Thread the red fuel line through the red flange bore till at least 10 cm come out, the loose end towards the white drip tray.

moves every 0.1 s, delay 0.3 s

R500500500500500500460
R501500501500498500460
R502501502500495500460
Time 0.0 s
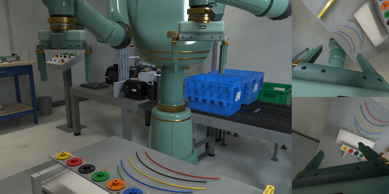C513 R452530422501600501600499496110e482500483 L540525420501600500400501504110e604477451

R505504503500490500460 L500499501
R509507504500484500460
R512510506500477500484e499507513
R515512508500471500500e496509518
R517514509500467500500e494509520
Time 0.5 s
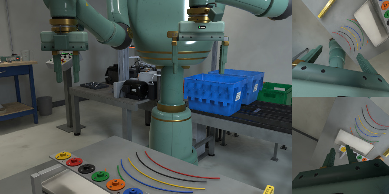C513 R454531423501600501600499506025e482501484 L540525420501600500400501504110e604477451

R520515510500465500500e495509521
R521516511500465500500e497508520
R522516511500465500500e495507520
R522517511500465499500e496506519
R522517512500466499500e499505518
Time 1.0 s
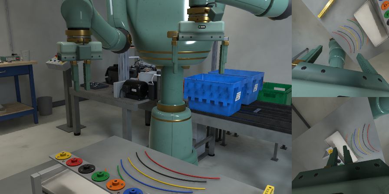C513 R462538427500600501582499558018e481505492 L540525420501600500400501504110e604477451

R522517512500466500500e499505518
R523517511500465500500e495504517
R524518511500465500500e496504516
R523518512500466499500e498503515
R523519512500466499500e499502514
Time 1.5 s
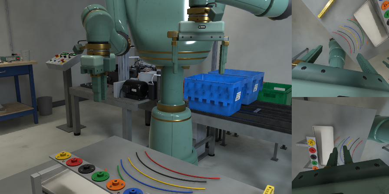C513 R474547433500600501532499595018e479508502 L540525420501600500400501504110e604477451

R523519512500466500500
R523519511500465500500e504501512
R522519511500465500500e504501511
R521519510500465499500
R520519510500466500500
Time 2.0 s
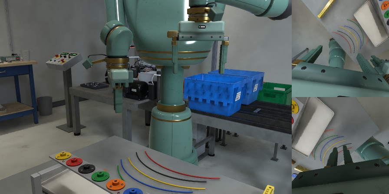C513 R486557439500600501470499595018e478509510 L540525420501600500400501504110e604477451

R519519510499466500500
R519519510499466500500
R518519509500466499500
R517520508500465499500e492501499
R515520507500465500500e491501498
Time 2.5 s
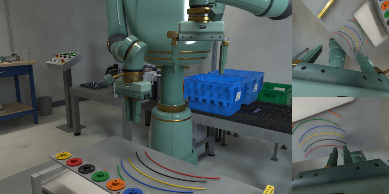C513 R496567444499600501419499559018e479510514 L540525420501600500400501504110e604477451

R513520507500466500500e495500498
R512519507500466500500e504499501
R511519506500466499500e507499501
R509521505500472499500e507500500
R507523503499481500500
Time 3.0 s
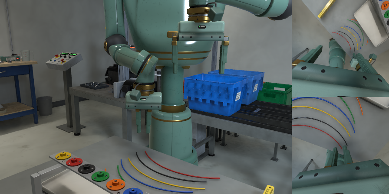C513 R504578448499600501400499501018e476510513 L540525420501600500400501504110e604477451

R506522503499490500500
R504517502e502499495
R502510501e498499495
Re498500498
hold
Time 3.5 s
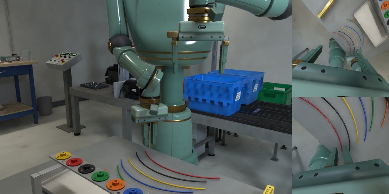C513 R508589451500600500407500464018e480510512 L540525420501600500400501504110e604477451

hold
hold
R499501500
R499503500
R499505500
R499505500
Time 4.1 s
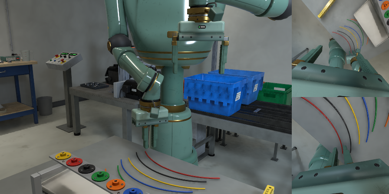C513 R509591451500600500407500464018e479510511 L540525420501600500400501504110e604477451

R499505500
R499505500
R498505501
R498505500
R499505500
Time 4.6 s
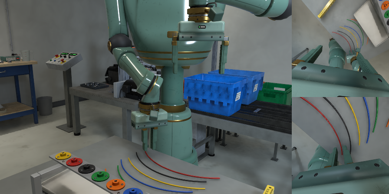C513 R508593450500600500407500464018e480509511 L540525420501600500400501504110e604477451

R499505500
R499505500
R499505500
R499505500
R500504500e497499496
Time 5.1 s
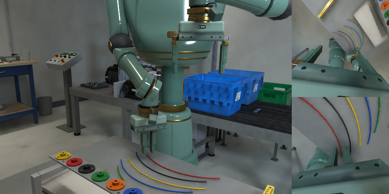C513 R507596450500600500407500465018e480509510 L540525420501600500400501504110e604477451

R500504500
R500503500500500499500
R500503501
R500503500
R500503500
